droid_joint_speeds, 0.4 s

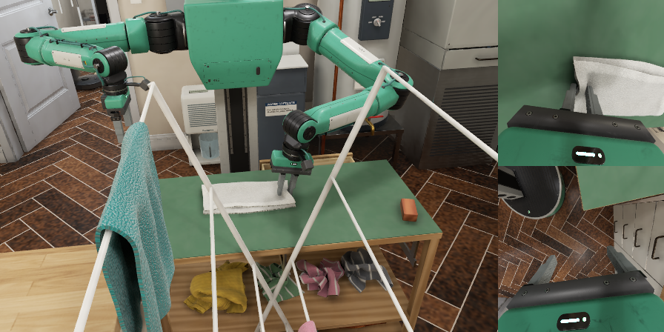R joints 90 81 -89 134 91 -91 -36, 392 -362 1008, 0 -1 -100, 100 -2 0, 100. L joints 66 34 -80 100 -106 80 63, 564 93 857, 0 -18 -98, -2 -98 18, 20. Torso joints 651. Base. Camera 1498 -81 1531, -85 7 -53, 10 99 -4

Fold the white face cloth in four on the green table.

[0.00, 0.00, 0.00, 0.00, 0.00, 0.00, 0.00, 0.09, -0.01, 0.00, 0.01, 0.00, 0.01, -0.02, -0.01, 0.86, 0.000, 0.000, 0.000, 0.000]
